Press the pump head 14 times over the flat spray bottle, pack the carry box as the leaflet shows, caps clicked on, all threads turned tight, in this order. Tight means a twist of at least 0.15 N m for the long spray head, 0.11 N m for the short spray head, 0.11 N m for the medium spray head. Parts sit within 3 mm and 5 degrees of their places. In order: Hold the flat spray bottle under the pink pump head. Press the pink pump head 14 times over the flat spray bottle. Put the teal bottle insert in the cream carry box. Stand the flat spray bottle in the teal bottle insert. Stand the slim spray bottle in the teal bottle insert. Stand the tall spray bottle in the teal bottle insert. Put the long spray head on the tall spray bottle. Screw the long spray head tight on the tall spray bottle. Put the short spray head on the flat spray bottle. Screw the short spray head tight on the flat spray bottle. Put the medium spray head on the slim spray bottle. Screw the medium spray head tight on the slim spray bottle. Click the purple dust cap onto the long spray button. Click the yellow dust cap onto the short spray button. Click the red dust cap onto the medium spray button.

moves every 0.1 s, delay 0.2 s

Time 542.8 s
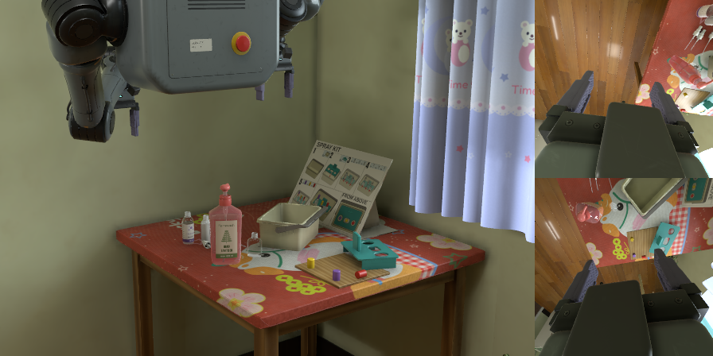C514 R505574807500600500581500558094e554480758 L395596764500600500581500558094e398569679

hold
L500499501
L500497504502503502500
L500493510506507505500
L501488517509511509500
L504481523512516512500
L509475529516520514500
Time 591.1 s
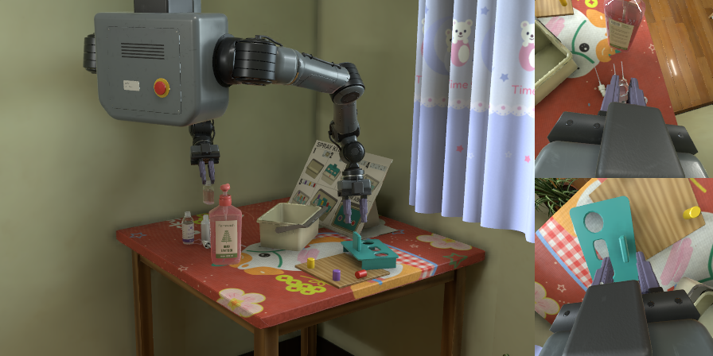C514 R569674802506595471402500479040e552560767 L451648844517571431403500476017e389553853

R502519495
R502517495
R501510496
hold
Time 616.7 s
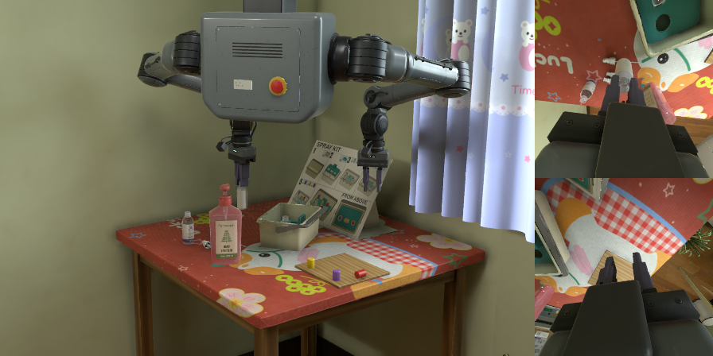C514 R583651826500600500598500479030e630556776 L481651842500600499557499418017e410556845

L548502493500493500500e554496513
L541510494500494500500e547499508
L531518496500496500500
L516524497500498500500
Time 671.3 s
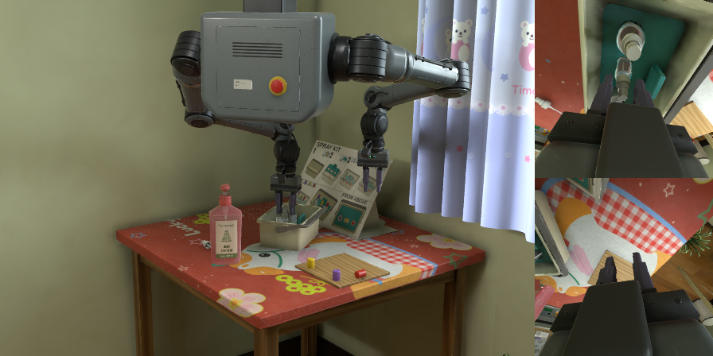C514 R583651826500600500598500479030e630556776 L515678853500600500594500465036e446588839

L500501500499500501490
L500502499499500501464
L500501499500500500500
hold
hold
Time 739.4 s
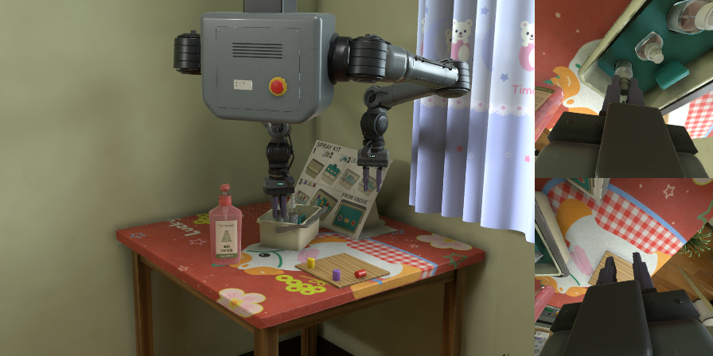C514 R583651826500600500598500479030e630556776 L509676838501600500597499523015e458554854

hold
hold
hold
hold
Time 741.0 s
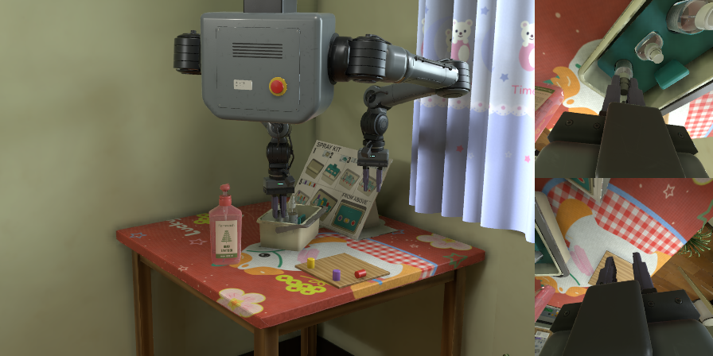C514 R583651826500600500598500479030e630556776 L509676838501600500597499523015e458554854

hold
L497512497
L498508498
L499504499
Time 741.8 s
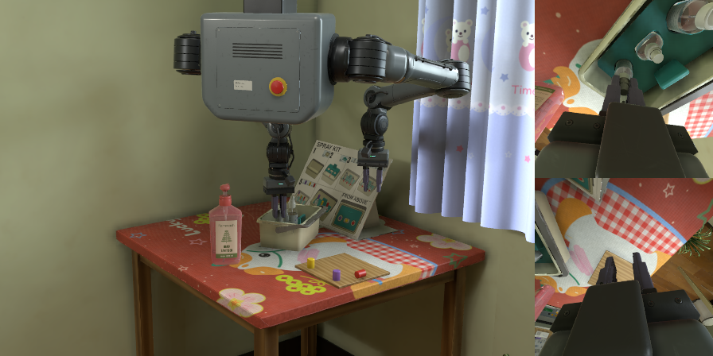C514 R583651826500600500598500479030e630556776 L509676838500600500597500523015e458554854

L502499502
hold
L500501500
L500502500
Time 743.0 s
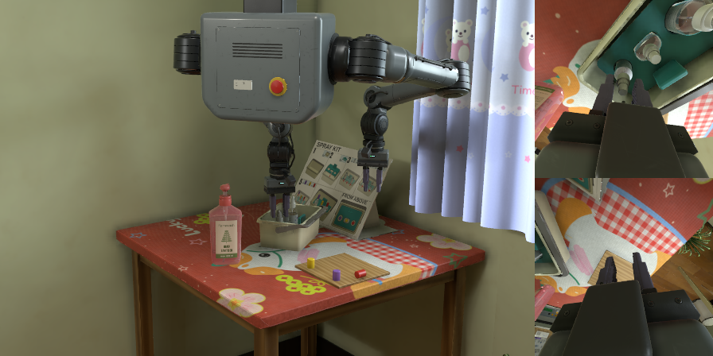C514 R583651826500600500598500479030e630556776 L509676838500600500597500523032e458554854

L500472500
L501464500
L500464500
L500478500
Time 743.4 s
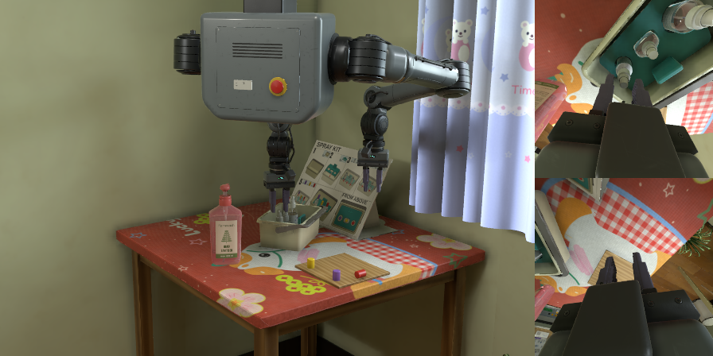C514 R583651826500600500598500479030e630556776 L509669838500600500597500523032e457549854

L499493500
hold
hold
hold
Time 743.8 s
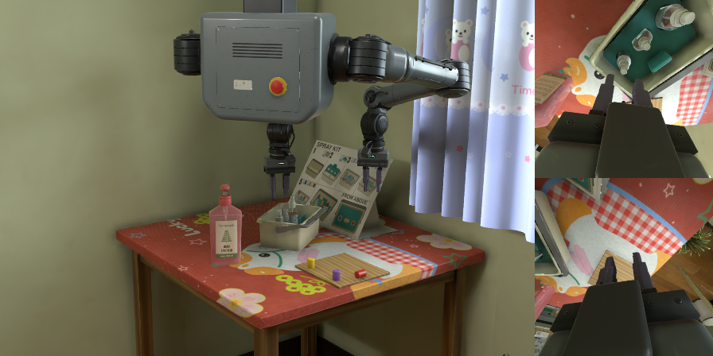C514 R583651826500600500598500479030e630556776 L509659838500600500597500523032e454542855

hold
hold
B498498493
B494495480
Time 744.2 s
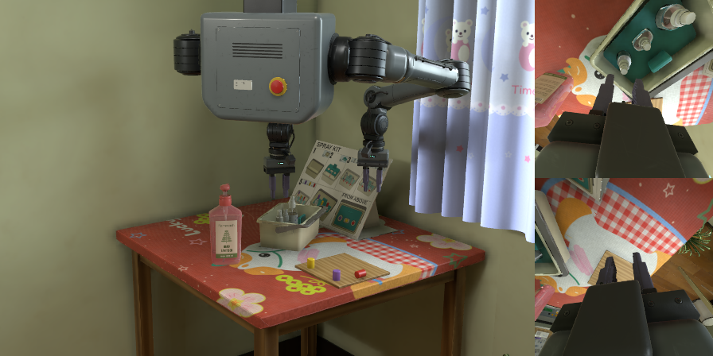C514 R583651826500600500598500479030e630556776 L509659838500600500597500523032e454543855

B490491465
B486487452
B482483442
B480481434
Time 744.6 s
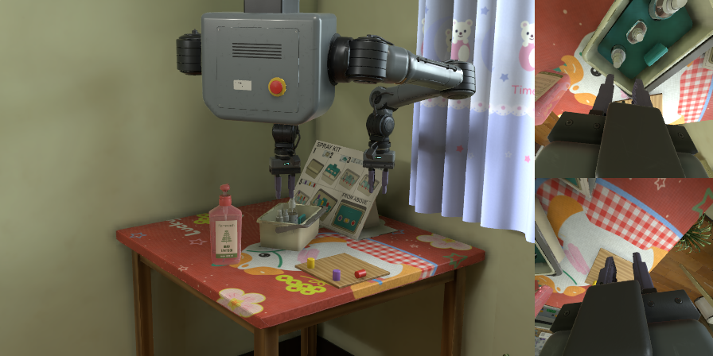C514 R589651818500600500596500473030e633556766 L515659835500600500599500517032e462543855

B479481430
B479481429
B480482433
B482484439
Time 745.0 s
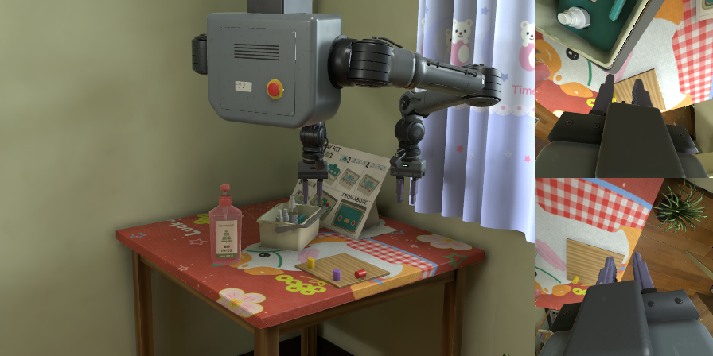C514 R609651784500600500588500452030e640556718 L541659817500600500600500495032e497543847

B485486448
B488489460
B493493474
B497497489
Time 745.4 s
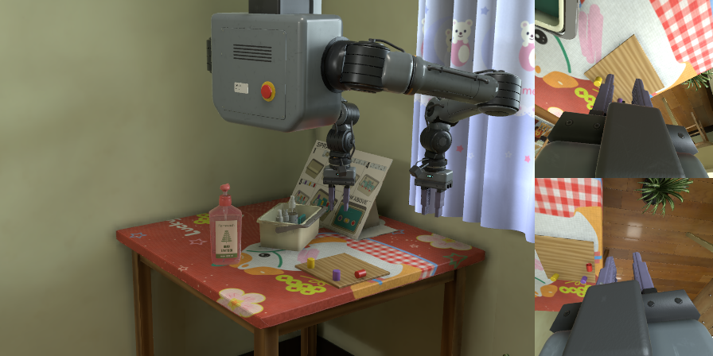C514 R618651757500600500579500439030e638556692 L556659800500600500598500479032e514543840

hold
hold
hold
hold
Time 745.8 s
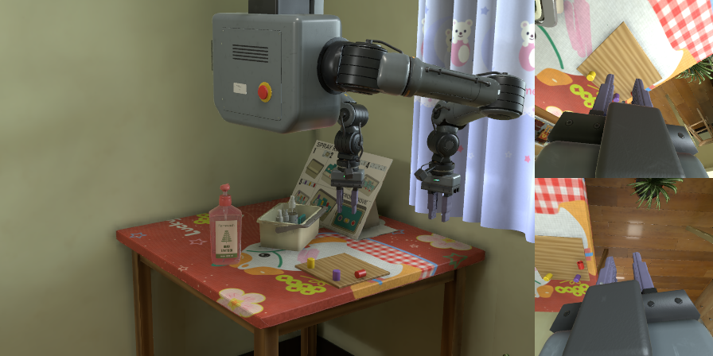C514 R619651750500600500576500435030e637556684 L560659796500600500597500474032e520543836

hold
hold
hold
hold
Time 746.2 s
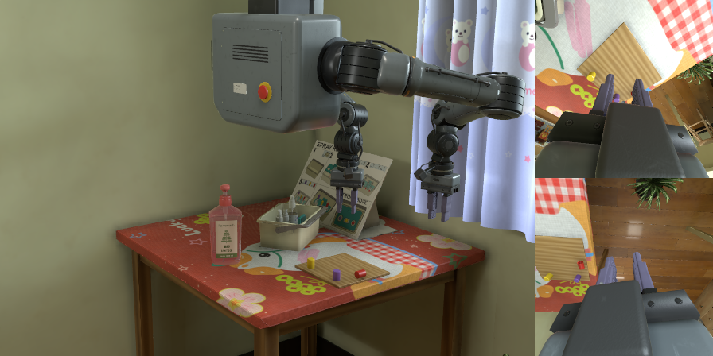C514 R620651750500600500576500435030e637556684 L560659796500600500597500474032e520543836

hold
hold
hold
hold
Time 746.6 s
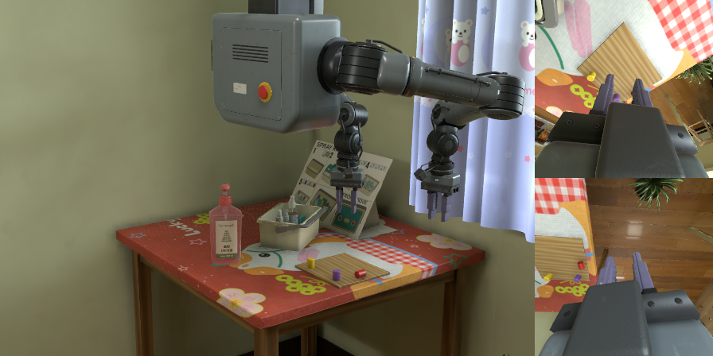C514 R620651750500600500576500435030e637556684 L560659795500600500597500474032e520543836

hold
hold
hold
hold
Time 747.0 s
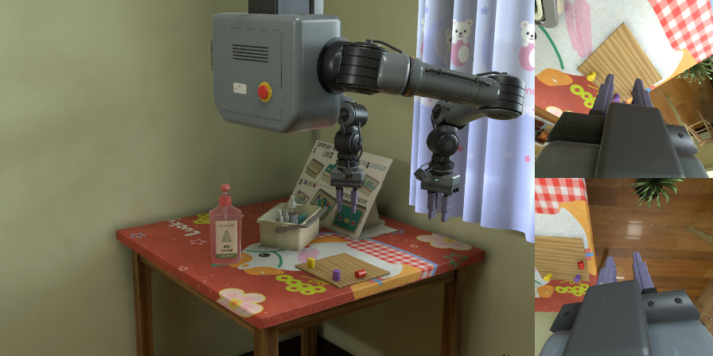C514 R620651749500600500576500435030e637556684 L560659795500600500597500474032e520543836

hold
hold
hold
hold
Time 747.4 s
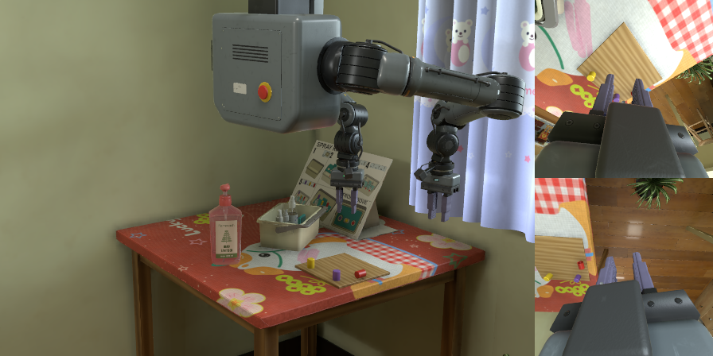C514 R620651749500600500576500435030e637556684 L560659795500600500597500474032e520543836

hold
hold
hold
hold
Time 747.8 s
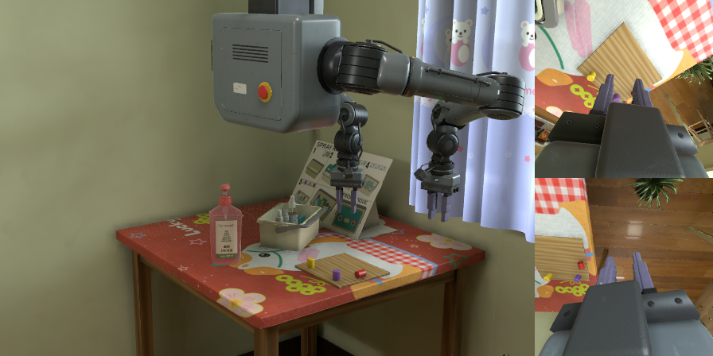C514 R620651749500600500576500435030e637556684 L560659795500600500597500474032e520543836

hold
hold
hold
L495511481500497500512
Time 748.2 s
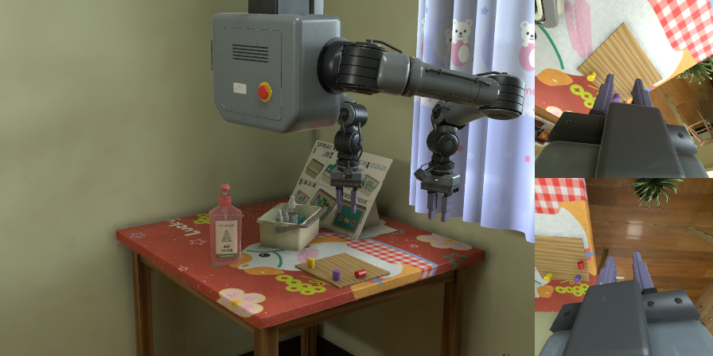C514 R620651749500600500576500435030e637556684 L560659795500600500597500474032e520543836

L490523462500495500500
L488528453500494500500
L489527455500494500500
L489526456500494500500
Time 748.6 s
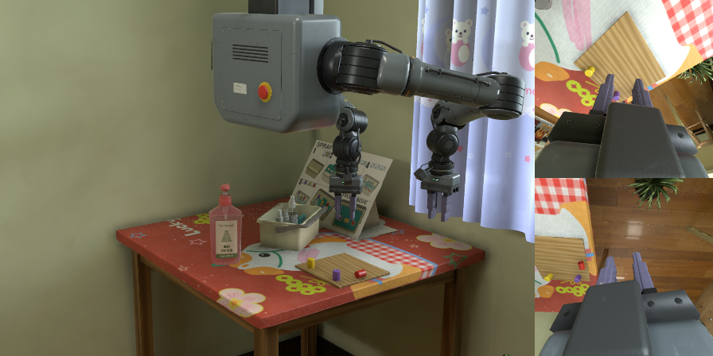C514 R620651749500600500576500435030e637556684 L557666785500600500598500479032e525551831

L489526457500494500500
L489523461500495500500
L491519468500496500500
L494513478500497500500
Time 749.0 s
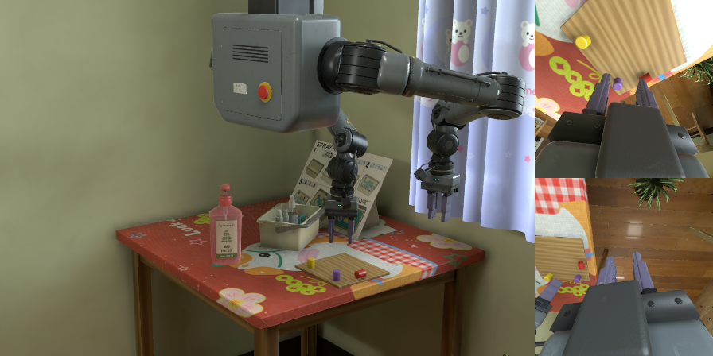C514 R620651749500600500576500435030e637556684 L552678766500600500599500488044e532565821

L497508487
L498504494500499500500
L499502497
hold
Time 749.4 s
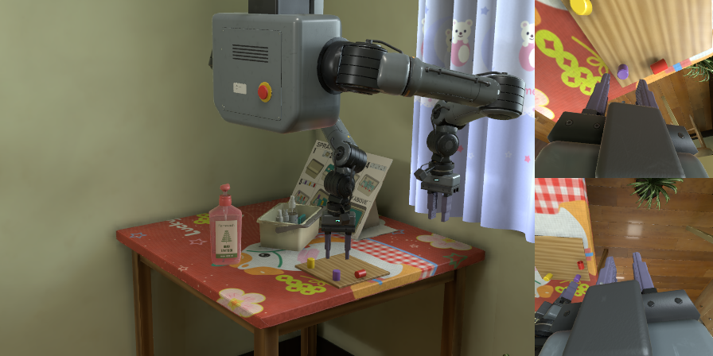C514 R620651749500600500576500435030e637556684 L550683757500600500600500492044e534570816

hold
hold
hold
L500511500
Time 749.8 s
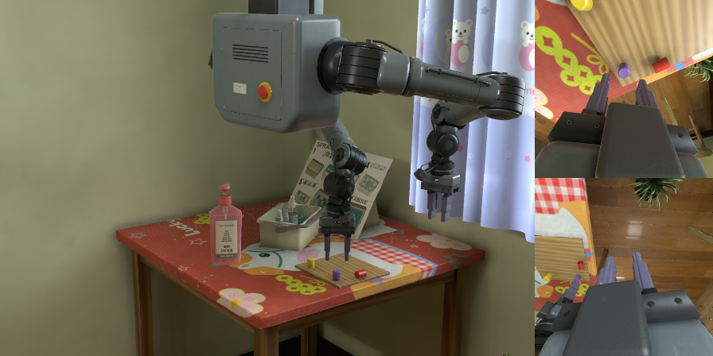C514 R620651749500600500576500435030e637556684 L550683756500600500600500492044e534571815

L500522500e493517496
L499523500500500499500e488523497
L500520500e491518497
L500518501e496512495
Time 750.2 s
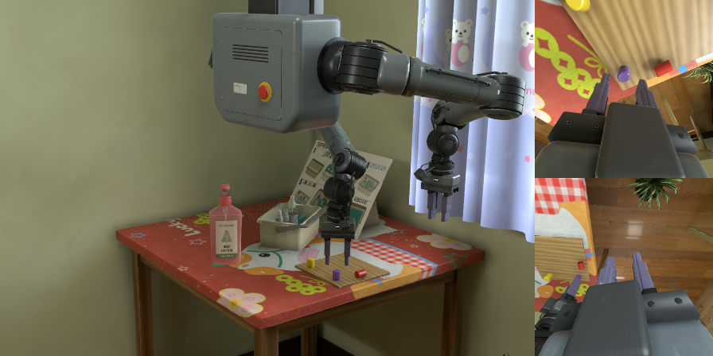C514 R620651749500600500576500435030e637556684 L550689756500600500600500492044e531577814

L500515500500500500500e498509495
L500509500
hold
hold
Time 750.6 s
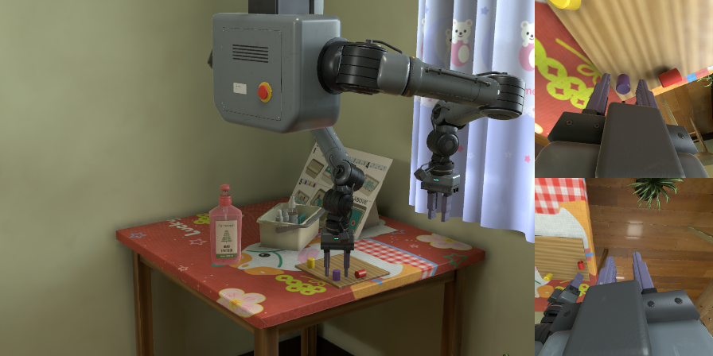C514 R620651749500600500576500435030e637556684 L550697757500600500600500492044e530581812

L500499500500500500460
L500499500500500500460
L500500500500500500460
L500500500500500500460
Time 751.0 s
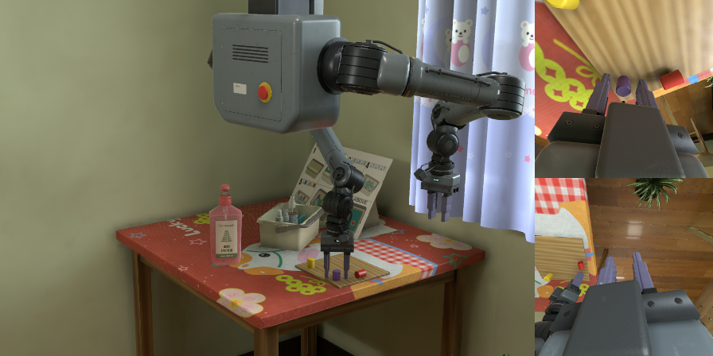C514 R620651749500600500576500435030e637556684 L550697757500600500600500492044e530581813

L500500500500500500473
hold
hold
hold
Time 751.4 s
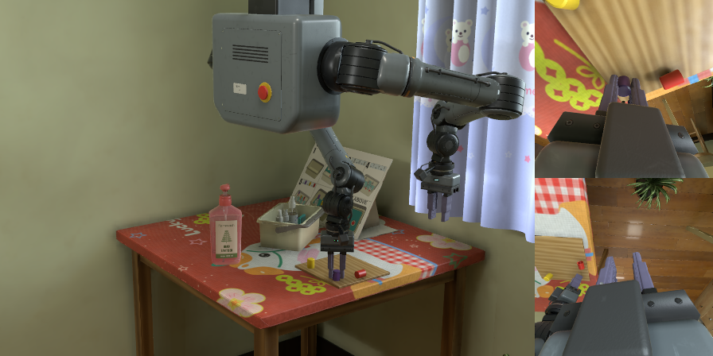C514 R620651749500600500576500435030e637556684 L550697757500600500600500492021e530581813

hold
hold
hold
hold
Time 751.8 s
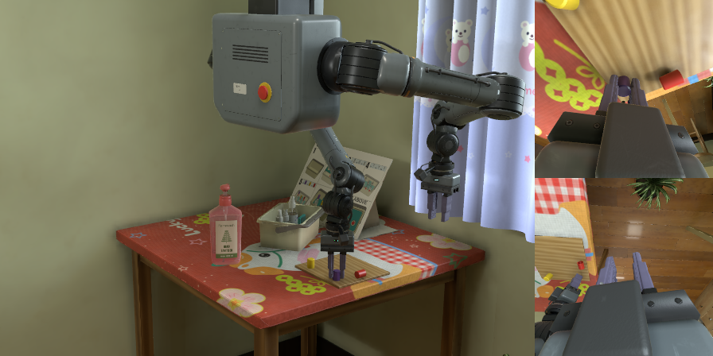C514 R620651749500600500576500435030e637556684 L550697757500600500600500492021e530581813

hold
hold
hold
hold
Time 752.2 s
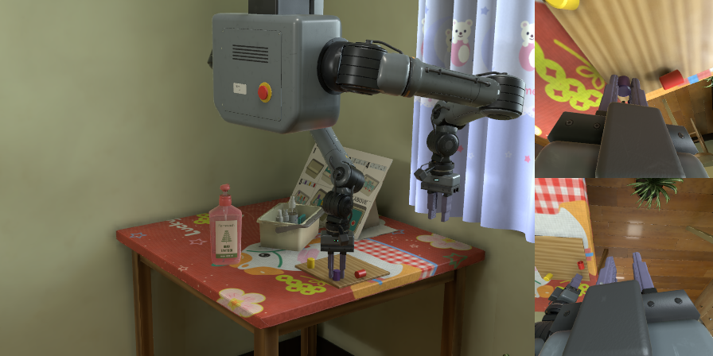C514 R620651749500600500576500435030e637556684 L550697757500600500600500492021e530581813

hold
hold
hold
hold
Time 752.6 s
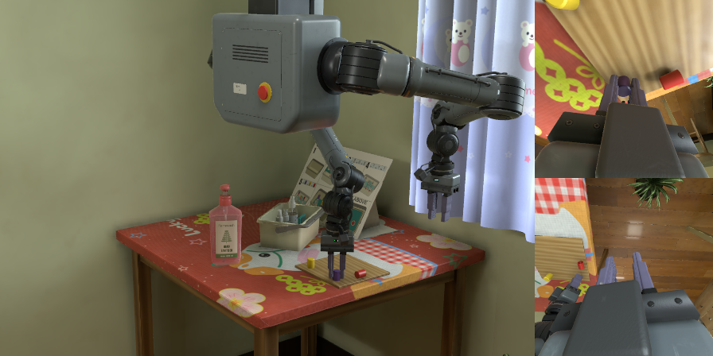C514 R620651749500600500576500435030e637556684 L550697757500600500600500492021e530581813

hold
hold
hold
hold
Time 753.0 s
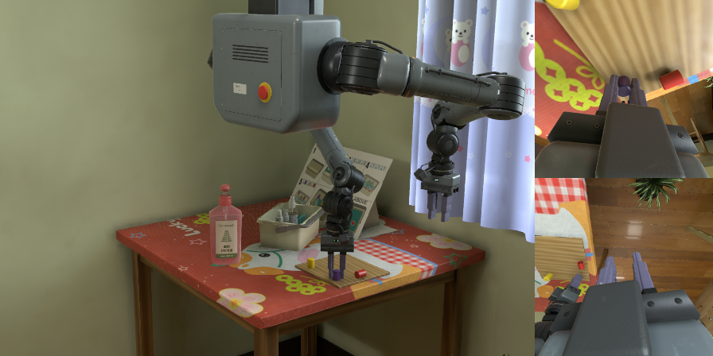C514 R620651749500600500576500435030e637556684 L550697757500600500600500492021e530581813

hold
hold
hold
hold
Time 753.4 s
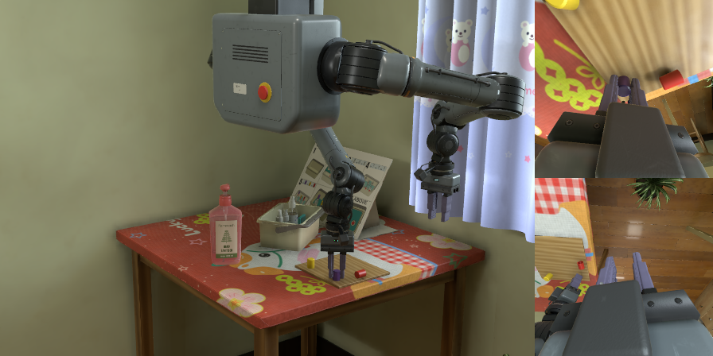C514 R620651749500600500576500435030e637556684 L550697757500600500600500492021e530581813

hold
L500497500
L500483501
L499467503500499500500
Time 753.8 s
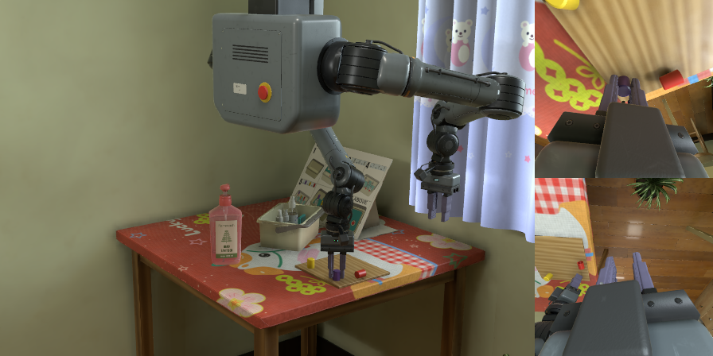C514 R620651749500600500576500435030e637556684 L550697757500600500600500492021e530581813

L497459512500498500500
L495457521500496500500
L492456528500494501500
L491457532500493501500
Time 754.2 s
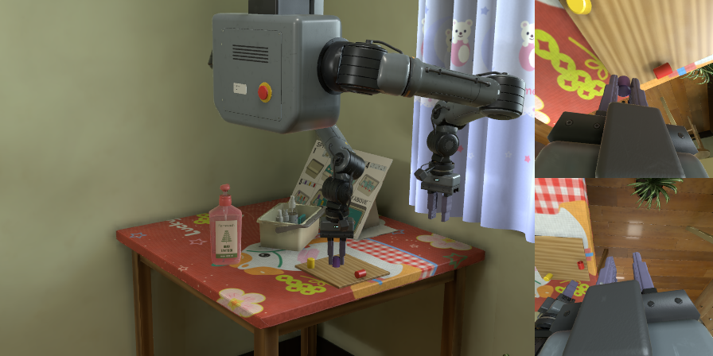C514 R620651749500600500576500435030e637556684 L549682760501600500600499495021e529570822

L490461536500493501500
L489465540500492501500
L488472545500491500500
L487480549501490500500
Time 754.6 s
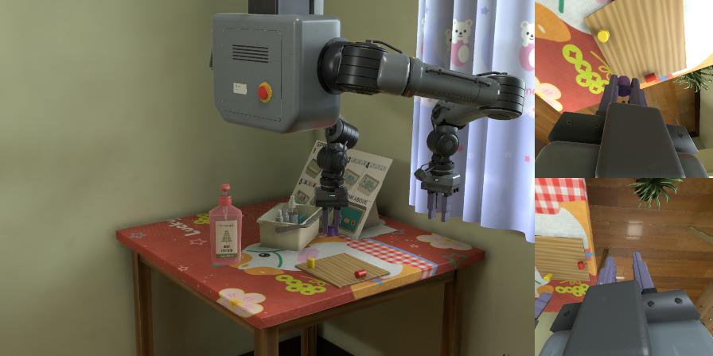C514 R620651749500600500576500435030e637556684 L545664774500600500600500505021e518556836

L485489552500490501500
L486495552500489500500
L486499553500489500500
L486500553500489500500
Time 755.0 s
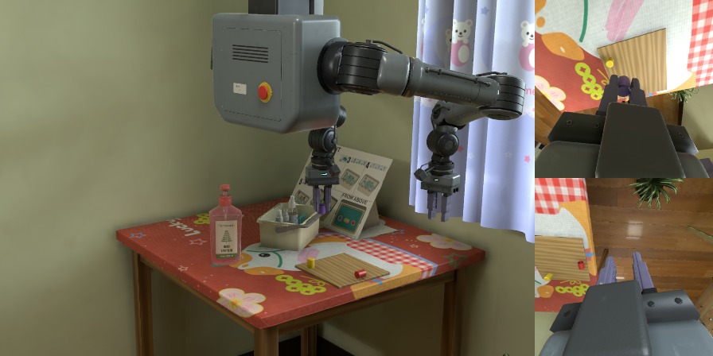C514 R620651749500600500576500435030e637556684 L540656793500600500598500518021e502549844

L485500553501489500500e460488507
L485500553501489500500e463491504
L487500554500490500500e465495502
L486500553500490500500e471496500
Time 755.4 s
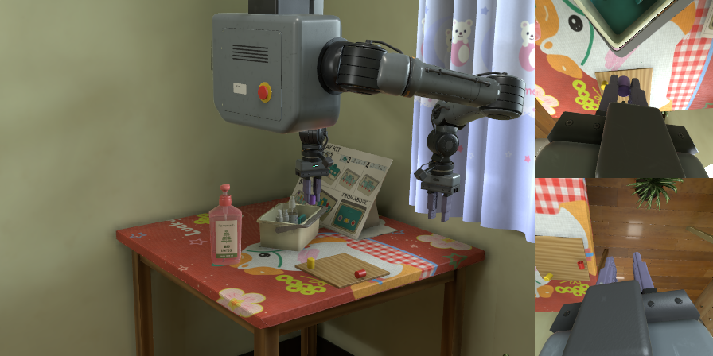C514 R620651750500600500576500435030e637556684 L533656820500600501593500537021e478543849

L486500553501489500500e477496499
L486500553501489500500e480496499
L485500553500489500500e485498499
L486501551500490500500e489500499
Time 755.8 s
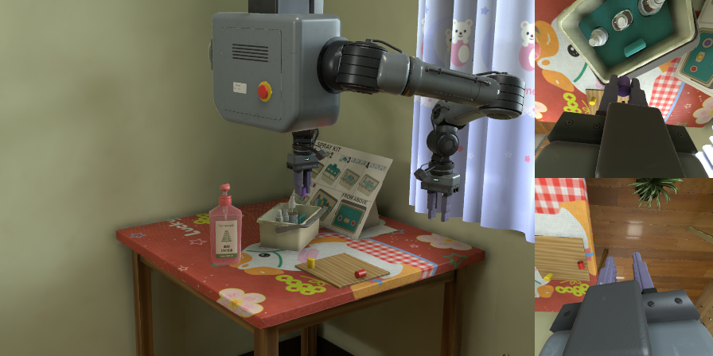C514 R620651750500600500576500435030e637555684 L527656840500600500587500549021e469542849

L490504541501492500500e495501499
L493508528501494500500e501503500
L496508517500496500500
L497506510500498500500
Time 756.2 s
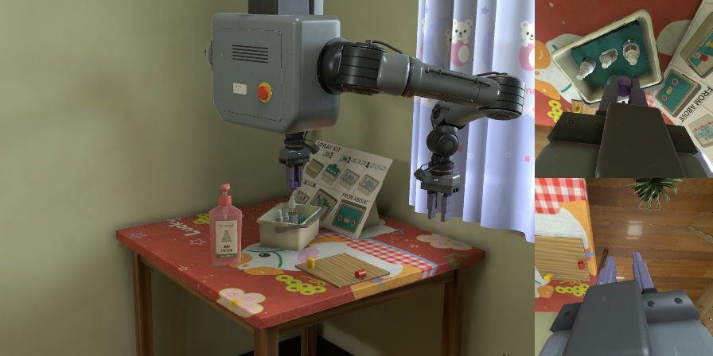C514 R620651750500600500576500435030e637556684 L521657863500600501578500563021e464542849

L498503505
L499501502
hold
hold
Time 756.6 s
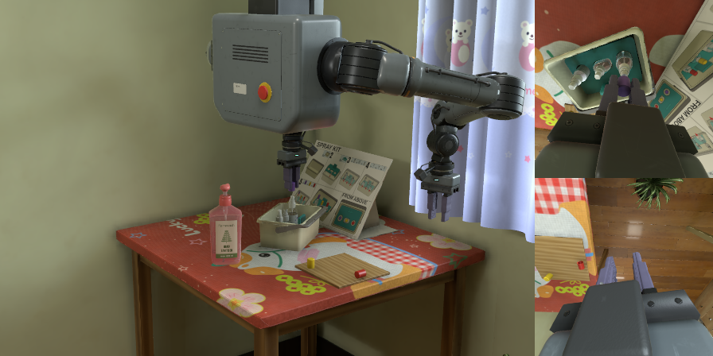C514 R620651749500600500576500435030e637556684 L520659867500600501576500565021e465543849

hold
hold
hold
hold
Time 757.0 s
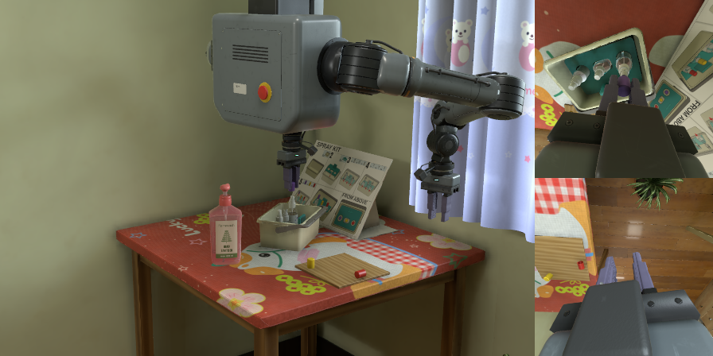C514 R620651749500600500576500435030e637556684 L520659867500600501576499565021e465543849

hold
hold
hold
hold
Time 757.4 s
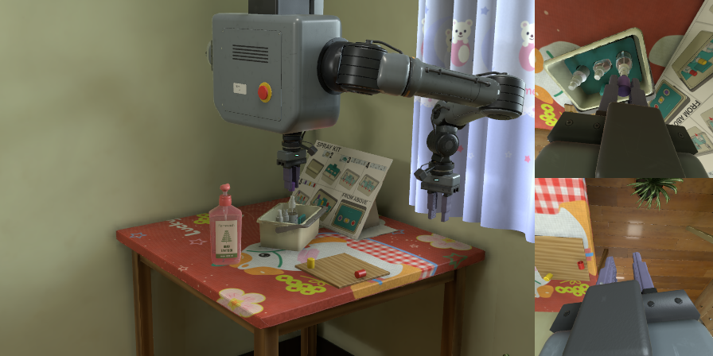C514 R620651749500600500576500435030e637556684 L520659867500600501576499565021e465543849

L502508499
L503516499
L502517499
L500513500
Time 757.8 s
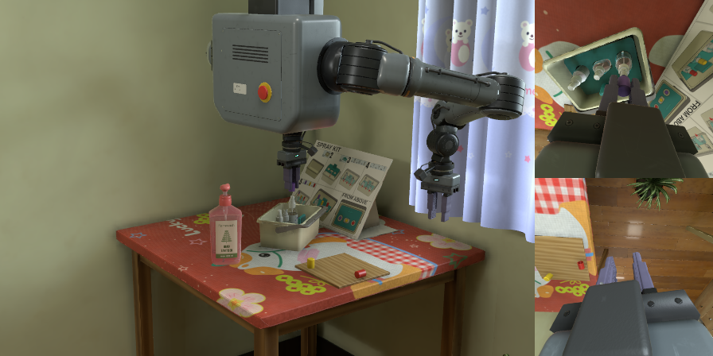C514 R619651750500600500576500435030e637556684 L520662867500600501576500565021e467545849

L499511500
L500511500
L500507500
hold
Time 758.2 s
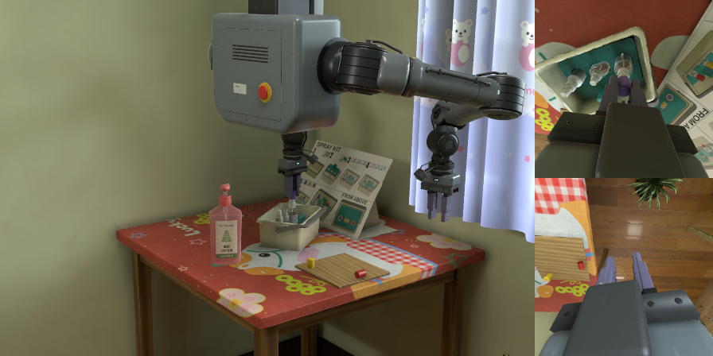C514 R620651750500600500576500435030e637556684 L520668867500600501576500565021e469548849

hold
hold
hold
L500503500
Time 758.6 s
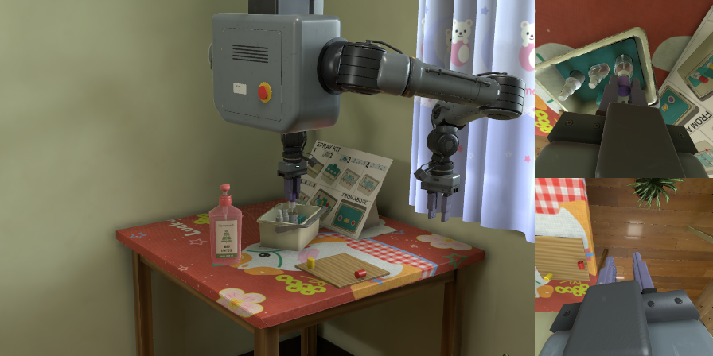C514 R620651750500600500576500435030e637556684 L520669867500600501576499565021e469548849

L500506499
L500506498
L499507497499500500500
L499509496
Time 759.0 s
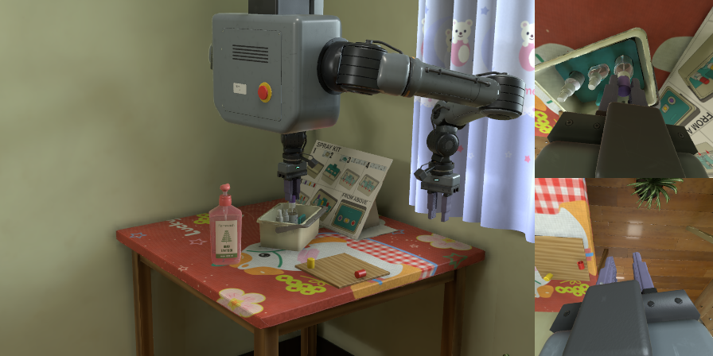C514 R620651750500600500576500435030e637556684 L520670867500600501576499565021e470549849

L498511496
hold
L498509496
hold
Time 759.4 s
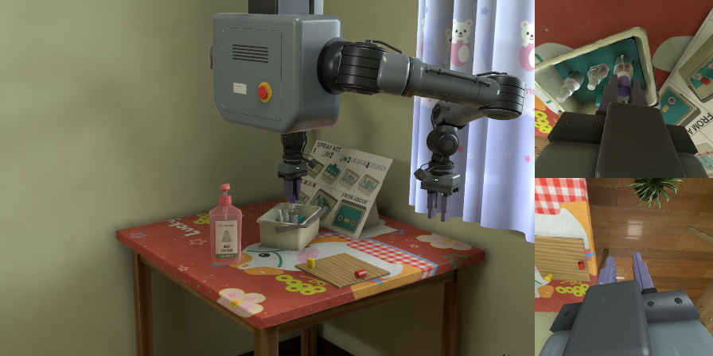C514 R620651750500600500576500435030e637556684 L520671867500600500576500565022e470549849

hold
hold
hold
L498505497
